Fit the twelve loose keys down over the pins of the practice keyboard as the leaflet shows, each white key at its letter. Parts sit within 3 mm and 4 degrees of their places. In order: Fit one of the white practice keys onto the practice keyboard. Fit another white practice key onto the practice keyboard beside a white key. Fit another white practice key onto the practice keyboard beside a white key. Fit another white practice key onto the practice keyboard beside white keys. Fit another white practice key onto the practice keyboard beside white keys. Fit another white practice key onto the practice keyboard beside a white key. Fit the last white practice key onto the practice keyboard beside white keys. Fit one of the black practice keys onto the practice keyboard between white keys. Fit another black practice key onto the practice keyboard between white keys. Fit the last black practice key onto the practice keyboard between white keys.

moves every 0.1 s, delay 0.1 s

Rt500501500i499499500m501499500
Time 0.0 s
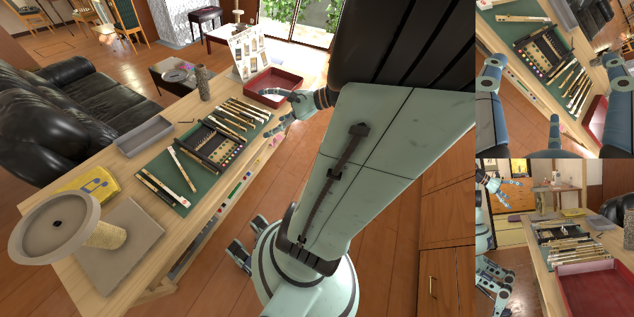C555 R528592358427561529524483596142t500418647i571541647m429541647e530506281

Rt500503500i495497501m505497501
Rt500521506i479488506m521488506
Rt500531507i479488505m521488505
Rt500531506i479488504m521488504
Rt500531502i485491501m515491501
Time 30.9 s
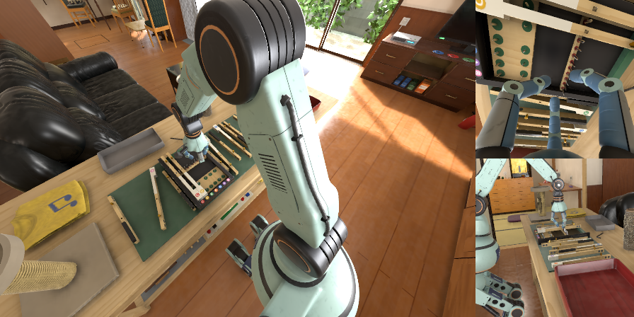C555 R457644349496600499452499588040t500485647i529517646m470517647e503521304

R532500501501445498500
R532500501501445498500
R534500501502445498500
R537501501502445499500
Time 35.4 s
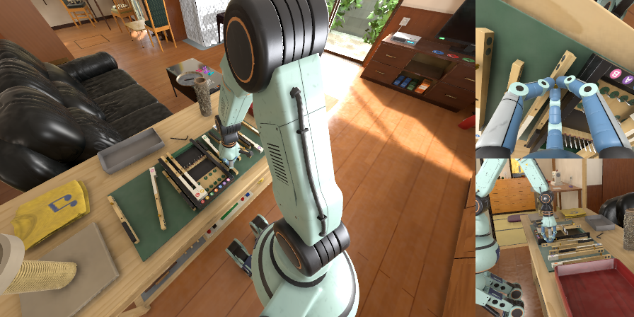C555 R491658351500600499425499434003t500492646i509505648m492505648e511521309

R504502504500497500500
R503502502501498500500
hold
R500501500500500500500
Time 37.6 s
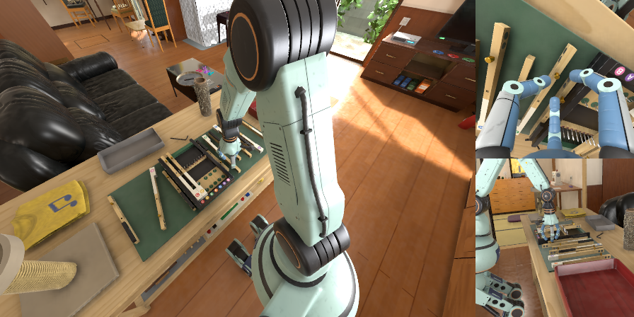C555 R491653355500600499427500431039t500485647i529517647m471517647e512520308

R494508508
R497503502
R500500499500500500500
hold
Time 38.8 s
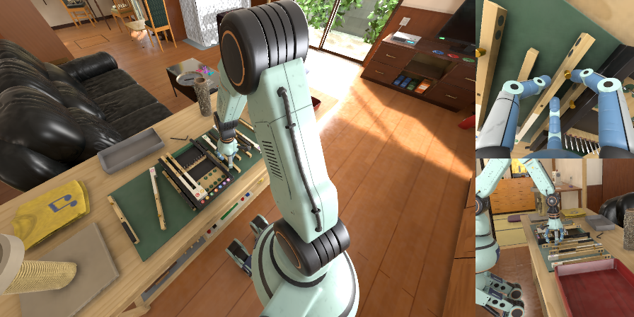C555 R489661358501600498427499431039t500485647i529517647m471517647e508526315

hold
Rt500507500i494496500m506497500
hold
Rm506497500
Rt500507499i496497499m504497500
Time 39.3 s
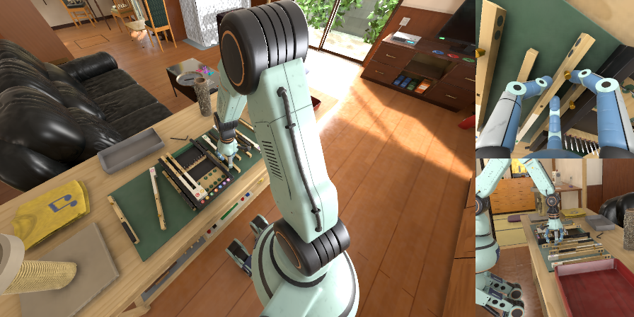C555 R489661358501600498427499431032t500488647i526515647m474515647e508526315

Rt500509498i495496499m505496500
Rt500512497i494494498m506494499
Rt500513495i493493497m507492498
Rt500513492i493491496m507491496
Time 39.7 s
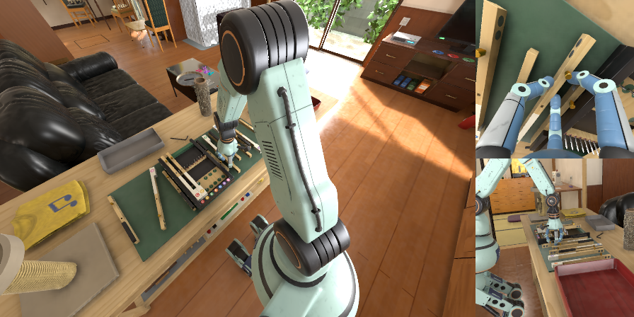C555 R489661358500600498427499431028t500490648i524515647m476515648e508526315

Rt500514490i493489496m507489495
hold
hold
hold
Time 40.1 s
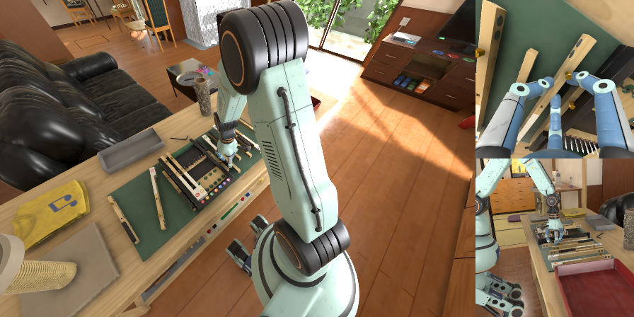C555 R489661358501600498427499431026t500491647i522515647m478515647e508526315

R500485500
R499468500500501500500
R496455499500506500500
R492451499499514500500
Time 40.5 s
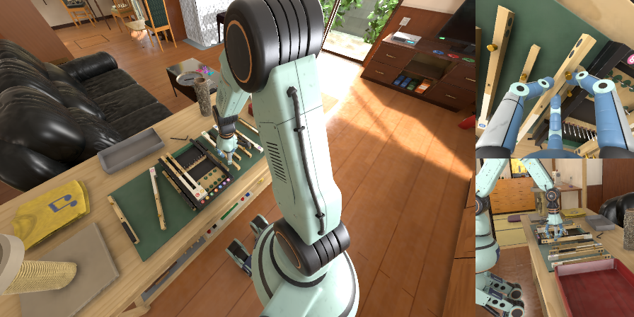C555 R488652358501600498426499433025t500491647i522515647m478514647e510522311

R482462499499529500500
R472478498499543500500
R469491498498549500500
R471498498498549500500
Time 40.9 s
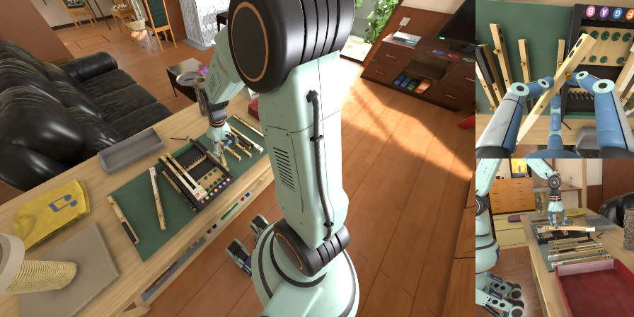C555 R481638358500600498405499468025t500491647i522515647m478514647e513517303

R473501498499548501500
R474501498499549501500
R475500498499550501500
R476500498499550501500
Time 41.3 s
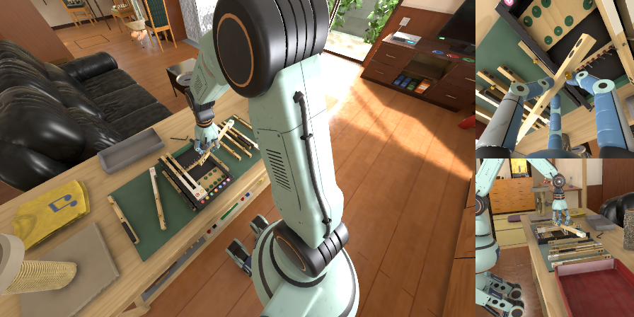C555 R467638356498600497413500549025t500491647i522515647m478514647e508519304

R476500498499549501500
R476500498500548502500
R475500497500549502500
R474500498499549502500
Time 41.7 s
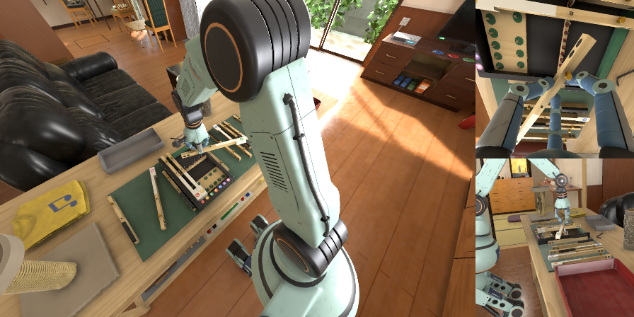C555 R456638355495600499470499595025t500491647i522515647m478514647e505521304

R472500498499550501500
R470501497500549501500
R466502497500547501500
R465505497500543501500
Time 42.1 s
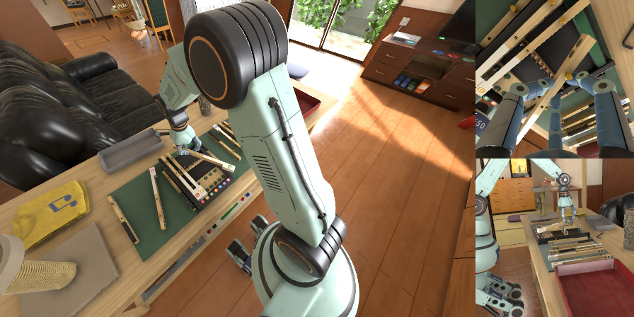C555 R443639354495600503543500590025t500491647i522515647m478514647e499524305

R472511497500527501500
R483514498501509501500
R493509499
R499503500
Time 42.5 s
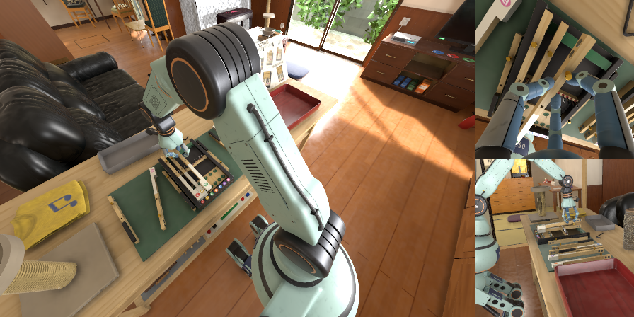C555 R433643353496600505570499572025t500491647i522515647m478514647e492529306

hold
hold
R500500500
R500502501
R500504501501500499500
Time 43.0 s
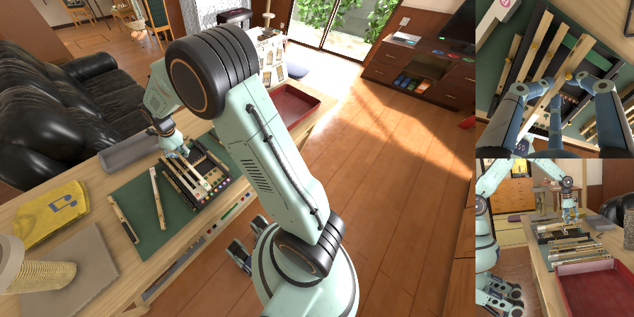C555 R433644353495600505570499572025t500491647i522515647m478514647e491530306

R499505501
R499506500
R500506500
R501505500
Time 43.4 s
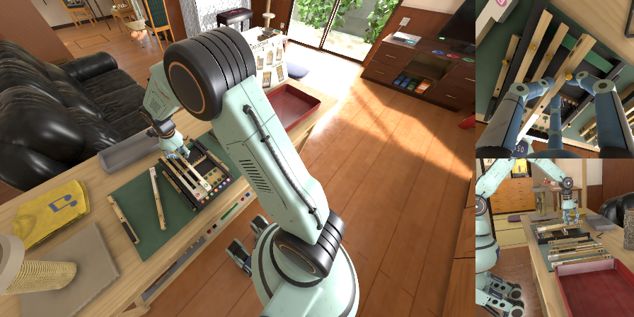C555 R432646353496600506570498572025t500491647i522515647m478514647e490531307

R501505500
R500506500
R500506500
R500505500
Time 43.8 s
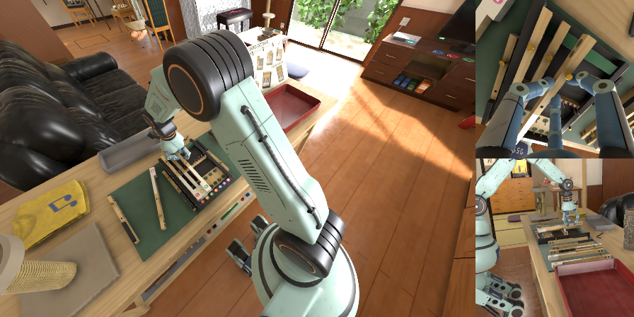C555 R433648353496600506570498572025t500491647i522515647m478514646e489532308

R500505500
hold
R500501500
hold
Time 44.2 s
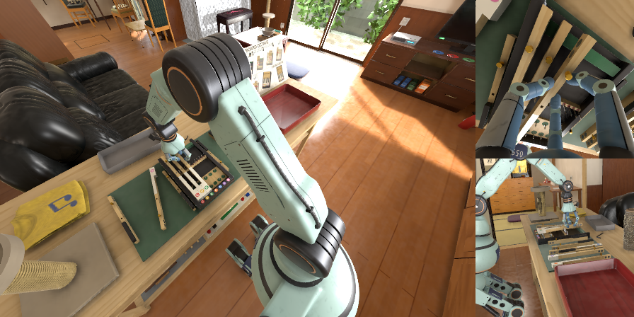C555 R433651353496600506570498572025t500491647i522515647m478514646e489533308

hold
Rt500495500i507504500m493504500
Rt500489500i512507500m488507500
Rt500487499i511506499m489506499
Rt500489499i510505499m490505499
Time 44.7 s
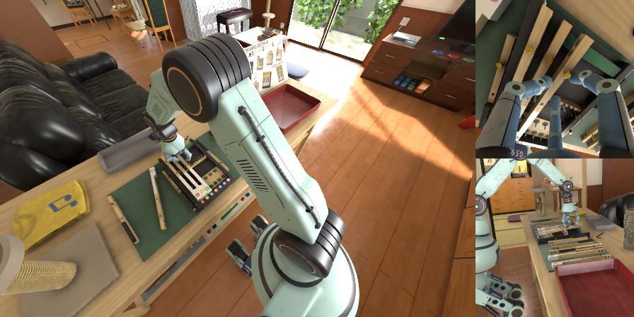C555 R433651353496600506570498572040t500484647i529518647m471518647e489533308

Rt500499500i501500500m499500500
Rt500505501i497497501m503498501
Rt500507501m504497501
hold
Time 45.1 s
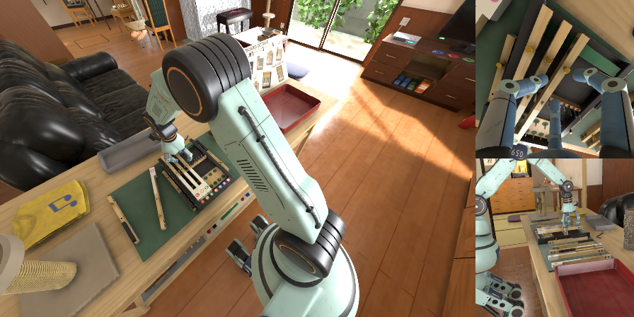C555 R433651353496600506570498572046t500481647i532519647m468519646e489533308

Rm502498500
Ri499499500m501499500
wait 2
R506489505
R514479513
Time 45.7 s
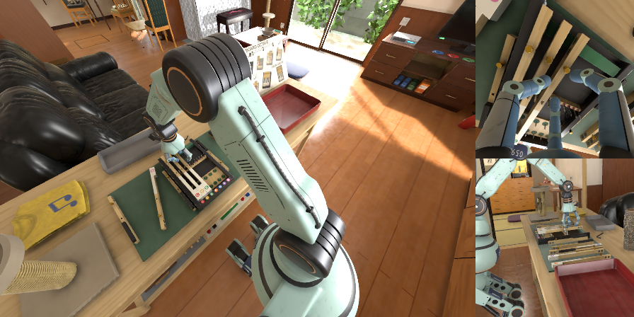C555 R433651353496600506570498572040t500484647i529517647m471517647e489533308

R526482526
R536493536499500499500
R541498541
R543500543
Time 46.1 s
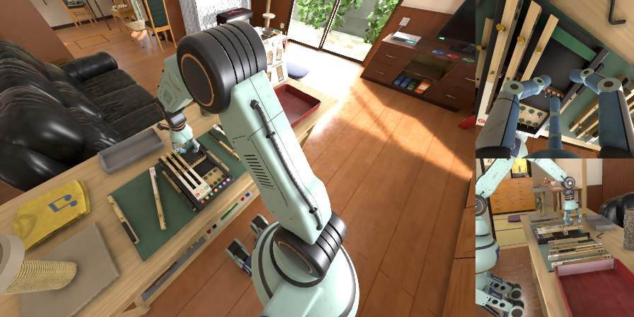C555 R443644364497600505570499572040t500484647i529517647m471517647e495530311

R543500542500500499500
R542500541499500499500
R541500541
R541500541500500499500
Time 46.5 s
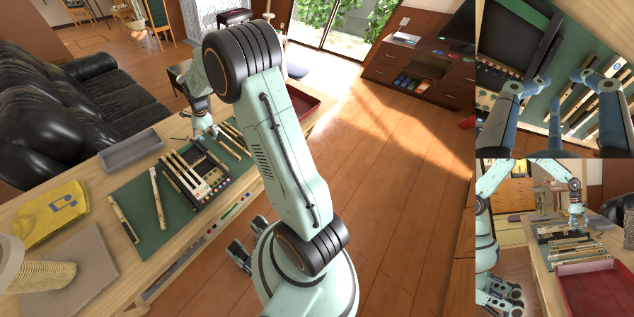C555 R462644383497600504570499572040t500484647i529517647m471517647e502532319

R542500542500500498500
R543500542499501498500
R543500542
R541500541
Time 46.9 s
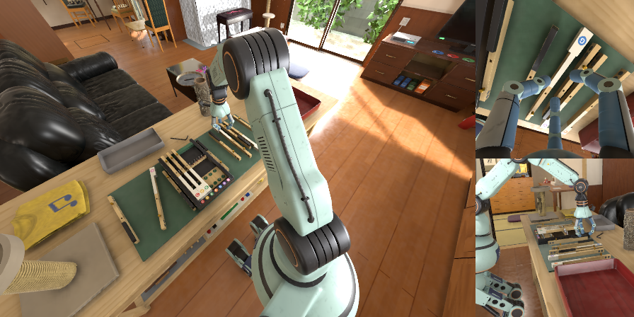C555 R480644402499600502570499571040t500484647i529517647m471517647e508538329

R542500541500500499500
R541503541499500499500
R535512535
R527521527
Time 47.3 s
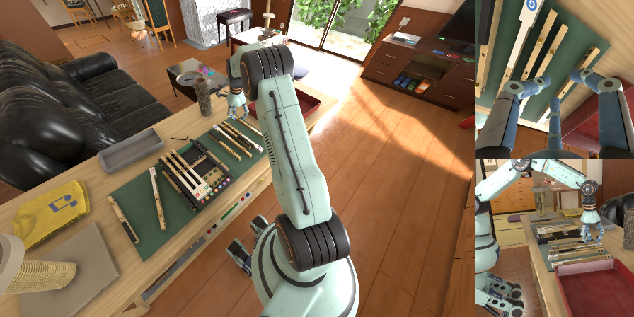C555 R496644418499600501570500571040t500484647i529517647m471517647e516548341

R514523515
R505521505
R500513501
hold
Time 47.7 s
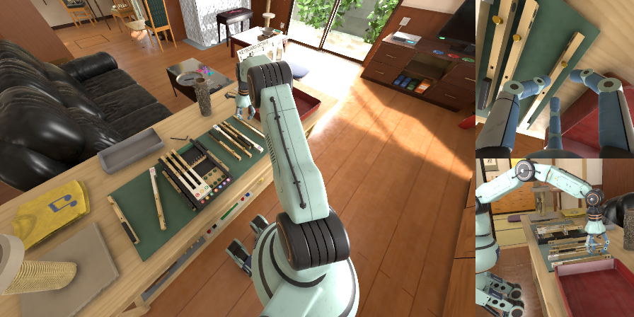C555 R506654428499600500570500571040t500484647i529517647m471517647e519558347

R500500500
hold
R500501499
R499508499
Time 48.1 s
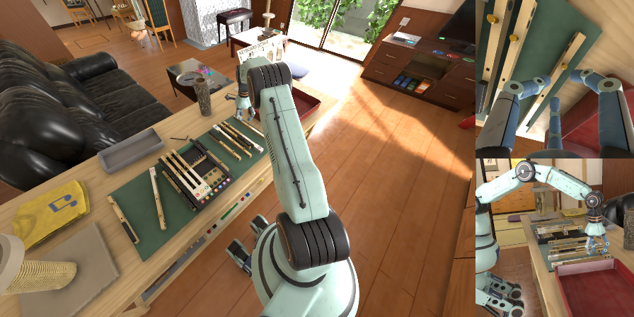C555 R506655428499600501570500571040t500484647i529517647m471517647e519558348

R499514499499499500500
R500516500
R500514500
R500508500
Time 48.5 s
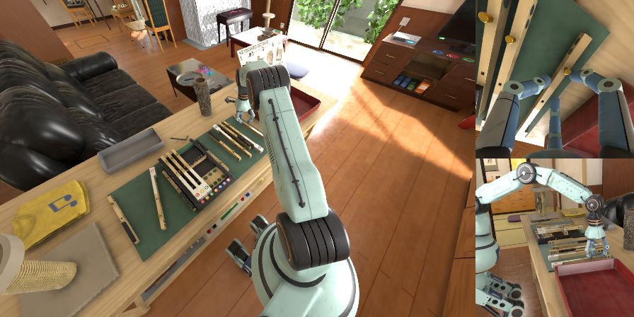C555 R506660427499600500570500572040t500484647i529517647m471517647e519561349

R500502500
hold
hold
Rt500508500i494496500m506496500
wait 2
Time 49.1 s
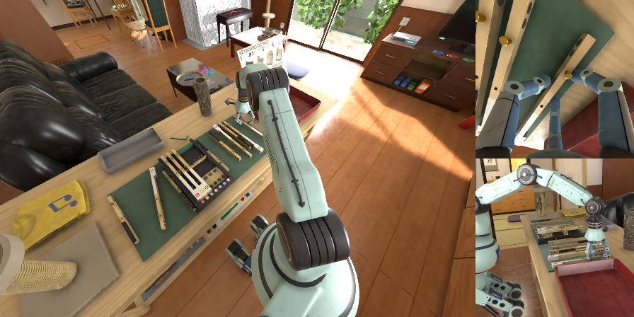C555 R506662427499600500570500572038t500486647i529517647m471517647e519562349

Rt500505499i495497500m503498500
Rt500507497i494496498m505497499
Rt500509496i493494498m506495499
Rt500510494i493493496m507494498
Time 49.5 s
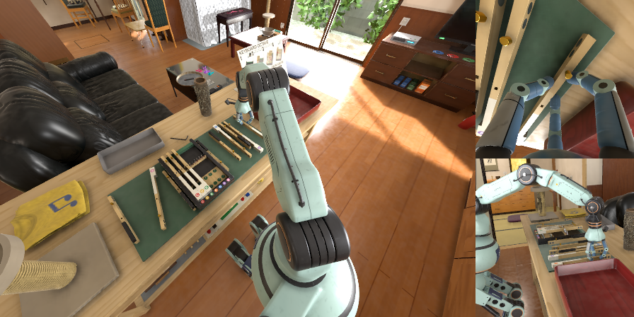C555 R506662427499600500570500572027t500490648i523515647m477515647e519562349

Rt500511493i494491496m506493498
Rt500512492i495490496m505492497
hold
hold
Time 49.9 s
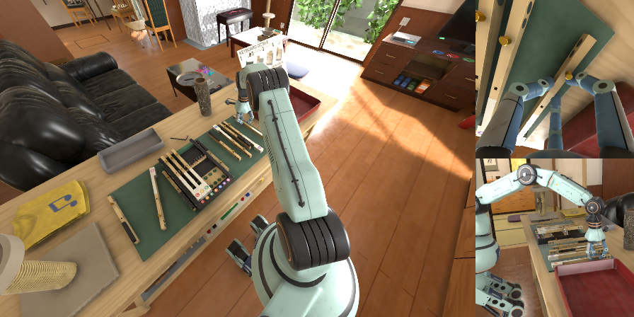C555 R506662427499600500570500572024t500491646i521514646m479514647e519562349

hold
R500484500
R499467499
R497453496
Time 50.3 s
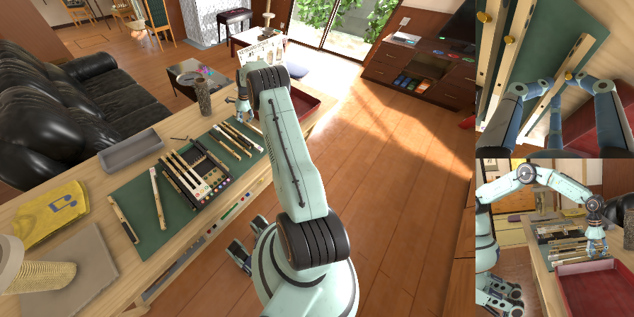C555 R506657427499600500570500572024t500491646i521514646m479514647e519561348

R491447490
R477461477501500500500
R463480464
R456493457500500501500
